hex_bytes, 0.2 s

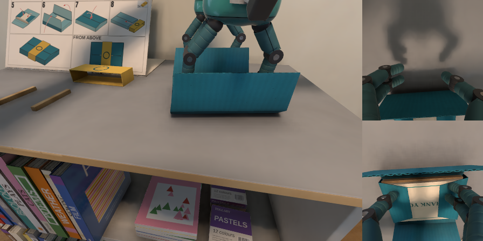R 70 96 266, -2 99 14, -100 -1 -2, 89, tips 0 -54 146, 12 55 147, -12 49 148. L 72 95 442, -1 100 -1, 99 1 -13, 65, tips 0 41 141, 12 -40 142, -12 -40 142. Base. Head 11 32. Camera 190, 0 52 85, 100 0 0

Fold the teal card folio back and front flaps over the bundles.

7FB8048008008008006B18007B57FC8008307F78008357F88008008008008008007CA800800800800800800800800800800800800800800
